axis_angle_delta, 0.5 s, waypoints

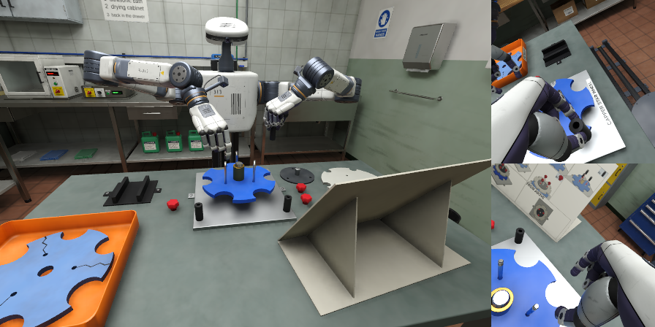R 573 -64 176, -6 15 -99, 91 40 1, 31, tips 15 15 124, 15 79 126, 6 43 74, -10 40 64, -22 40 58. L 423 132 200, -26 -1 -97, -4 100 0, 7, tips 15 -31 124, 15 -61 125, 7 -45 63, -10 -43 56, -22 -42 51. Base. Camera 1155 -98 420, -89 16 -44, 17 99 3

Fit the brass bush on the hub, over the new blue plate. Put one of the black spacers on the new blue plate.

right position: 7.0 -7.0 -5.2; rotation: 0.77 0.29 -0.56 13.6; gripper: 3.1; thumb: 0.0 0.0 0.0; index: -0.1 0.1 0.0; middle: 0.0 0.0 0.0; ring: 0.0 0.0 0.2; little: 0.1 0.0 0.1
left position: 2.4 -9.4 0.0; rotation: 0.49 0.18 0.85 0.1; gripper: 0.0; thumb: 0.2 -1.6 -0.6; index: 0.3 1.6 -0.6; middle: 0.0 0.0 0.0; ring: 0.0 0.0 0.0; little: 0.1 0.1 0.1
base: 0.0 0.0 0.0
